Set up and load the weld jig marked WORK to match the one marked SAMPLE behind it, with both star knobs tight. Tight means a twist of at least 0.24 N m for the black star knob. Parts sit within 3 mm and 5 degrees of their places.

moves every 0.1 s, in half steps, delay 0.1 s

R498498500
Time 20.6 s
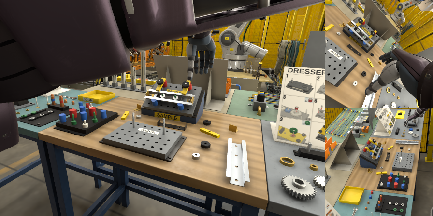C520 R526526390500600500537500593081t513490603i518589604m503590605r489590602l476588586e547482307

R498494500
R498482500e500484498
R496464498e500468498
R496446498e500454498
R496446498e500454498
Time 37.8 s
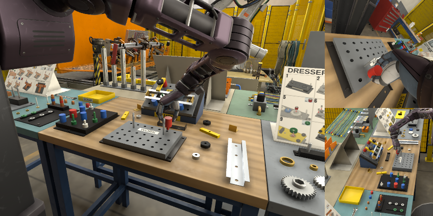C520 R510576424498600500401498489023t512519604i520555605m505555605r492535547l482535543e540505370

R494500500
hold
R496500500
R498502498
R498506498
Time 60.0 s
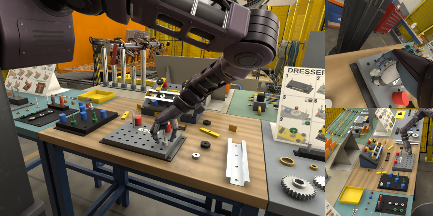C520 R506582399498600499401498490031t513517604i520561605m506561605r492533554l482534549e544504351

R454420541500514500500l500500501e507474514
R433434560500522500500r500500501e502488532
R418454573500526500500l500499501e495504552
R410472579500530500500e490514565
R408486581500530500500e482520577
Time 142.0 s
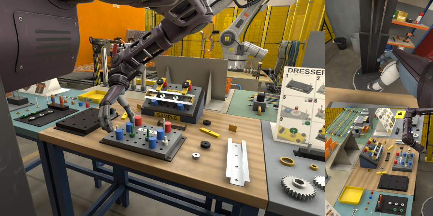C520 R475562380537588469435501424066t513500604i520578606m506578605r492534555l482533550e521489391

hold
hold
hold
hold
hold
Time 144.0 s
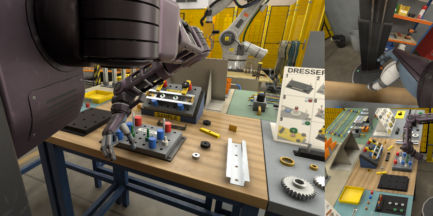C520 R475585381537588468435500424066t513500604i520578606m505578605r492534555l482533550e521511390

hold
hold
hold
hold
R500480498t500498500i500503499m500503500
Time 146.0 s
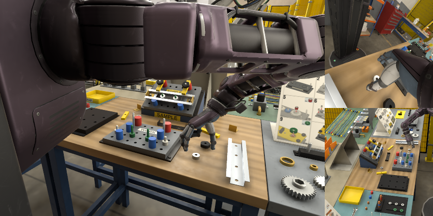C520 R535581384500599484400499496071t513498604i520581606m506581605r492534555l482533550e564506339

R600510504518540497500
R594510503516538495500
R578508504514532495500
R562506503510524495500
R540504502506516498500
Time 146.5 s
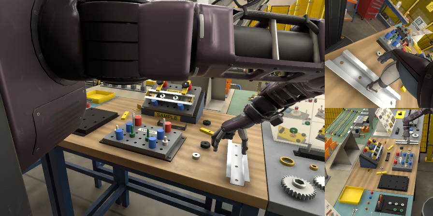C520 R558584385499600497404500527071t513498604i520581606m506581605r492534555l482533550e566508327

R522502501504510498500
R510500501
hold
hold
hold
R498514500
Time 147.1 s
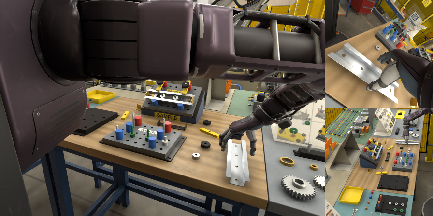C520 R563584385500600500405500533071t513498604i520581606m506581605r492534555l482533550e566509326

R500526500500502500500
R502532500
R500528498
R498522498
R498514500
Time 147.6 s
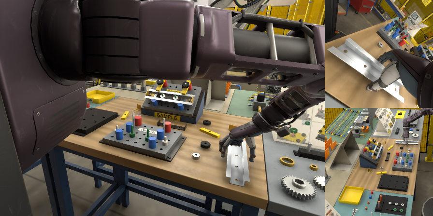C520 R563590385500600500406500533071t513498604i520581606m506581605r492534555l482533550e566510328

hold
R498500500
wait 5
R498498500
hold
hold
R498498500t500505500i500496500m500495500
hold
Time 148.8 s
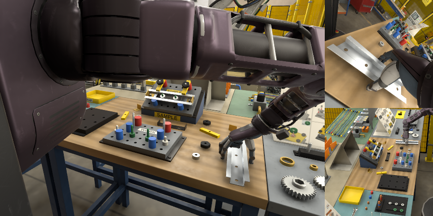C520 R563591385500600500406500533071t513498604i520581606m506581605r492534555l482533550e566511329

Rt500505500i500496500m500495500
Rt500505500i500496500m500495500
Rt500505500i500496500m500495500
Rt500505500i500496500m500495500
Rt500505500i500496500m500495500
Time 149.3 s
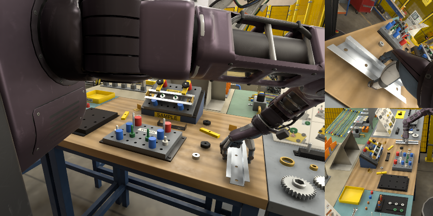C520 R563591385500600500406500533056t513505604i520574606m505573605r492534555l482533550e566511329

Rt500499500i500496500m500495500
Ri500496500m500495500
Ri500501500m500495500
Rm500495500
Rm500495500
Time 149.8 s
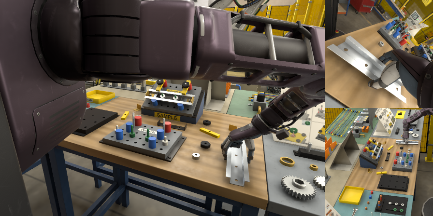C520 R563591385500600500406500533050t513505604i520570606m505566605r492534555l482533550e566511329

Rt500507500i500496500m500498500
Rt501519498i500490499m500493498r500500498l500501498
Rt502530495i499485498m499489496l501500498
Rt502530494i499486498m499487495r500500497l501500498
R496484500t502529493i499483497m499483494l501500498
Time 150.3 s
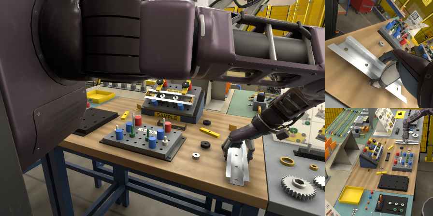C520 R563592385500600500406500533041t513511604i520568605m505562605r492534554l482533548e566511329

R494464500502498500500t501526494i499483497m500483495r500500498
R484440503502492500500t501525494r500500498l500500498
R466418508500482500500r500500498l500500498
R441414515500470502500
R417422523500458502500r499500498l500501498
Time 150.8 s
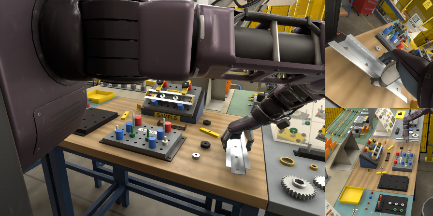C520 R561582386500600501404500528037t513514604i520565604m506561605r492534551l482533546e566509326

R401442526500448504500e496484542
R392454530500442504500e494484564
R388468530500438506500i498486498r500501498l500501499e484486577
R386476532500438506500e477490589
R384480533500438506500e470492600
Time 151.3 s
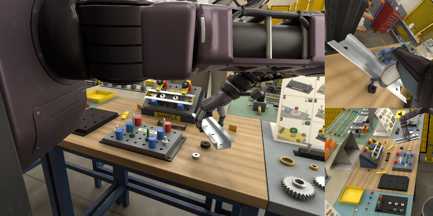C520 R538569393497600501401497486037t513513603i520565604m506561605r491534549l482534544e565505336

R384482533498438504500e458488607
R384484531498438504500e446480611
R386484530498438504500e432472614
R386486530498438504500e416466615
R386490532498440504500e396460616
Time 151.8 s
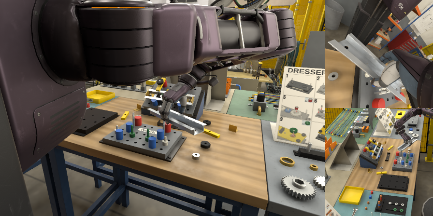C520 R510565401494600497422493438037t513513603i519566605m506561605r492535547l482535543e554501362

R394502530498444504500e388460602
R407516525498452502500e389476586
R433530516498464502500e411498561
R462534508500480502500e444512537
R484530503
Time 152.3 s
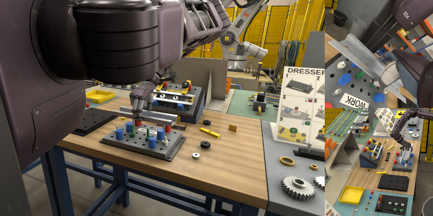C520 R487568407494599491456490411037t513513603i519566605m506561605r492535547l482535543e529495386

R494520498502498500500
R498510498
hold
hold
hold
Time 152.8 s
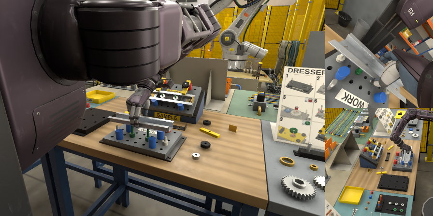C520 R485573408494599492459490409037t513513603i519566605m506561605r492535547l482535543e526497388

hold
hold
hold
R498496496
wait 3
R498500498500500502500
R496504500500498506500
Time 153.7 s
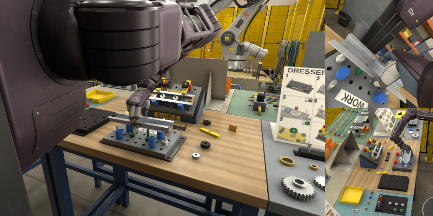C520 R485573408494599492459490409037t513513603i519566605m506561605r492535547l482535543e526497388

R496508500500498508500
R498508500
R498506500500500502500
R498504498
R498504498
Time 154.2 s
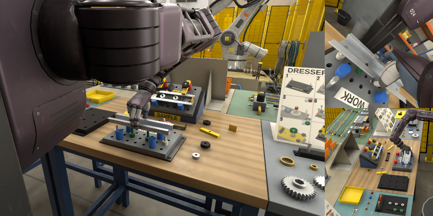C520 R485575408490599492460488409037t513513603i519566605m506561605r492535547l482535543e526499388

R498506496
R498508496
R496508496
R496508496
R496506496
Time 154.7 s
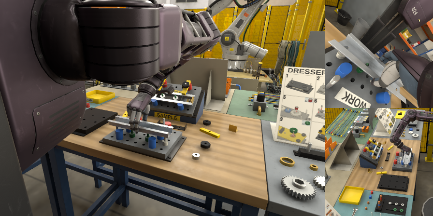C520 R485577408489599492460488409037t513513603i519566605m506561605r492535547l482535543e526501388

R498504498
R500502500
R500502502
R500500504
R500500504
